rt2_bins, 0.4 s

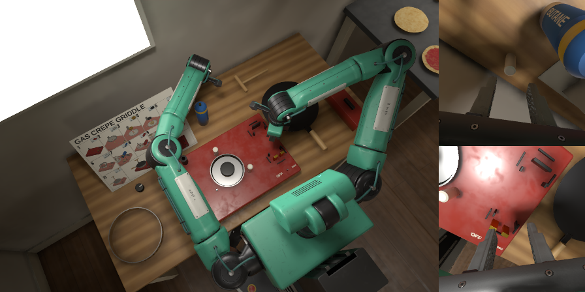R 385 -148 203, 0 1 -100, 67 -74 -1, 42. L 757 -2 123, 19 13 -97, -49 87 1, 42. Base. Camera 74 235 1280, 33 -16 -93, -52 -85 -4

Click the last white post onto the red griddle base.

0 153 50 157 127 126 74 158 133 128 101 129 128 130 158 128 128 128
